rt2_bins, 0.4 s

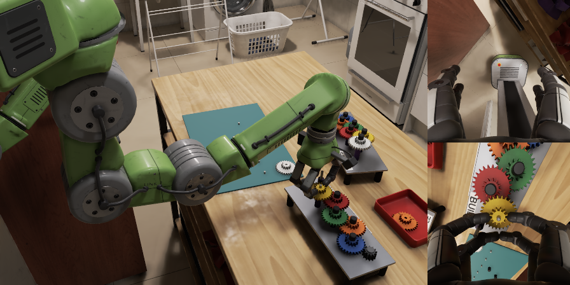R 423 -472 99, 0 0 -100, -93 37 0, 23, tips 19 -19 130, 18 20 130, -18 8 131, -18 -7 131. L 363 138 106, 0 0 -100, 0 -100 0, 126, tips 18 74 147, 18 -74 147, -18 -74 147, -18 74 147. Base. Camera -285 -589 762, 70 37 -61, 44 -90 -4

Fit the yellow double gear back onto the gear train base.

0 128 128 128 128 128 128 183 128 123 128 128 133 128 128 137 128 128 118 128 128 128 128 128 128 128 0 128 128 128 128 128 128 128 128 128 128 128 128 128 128 128
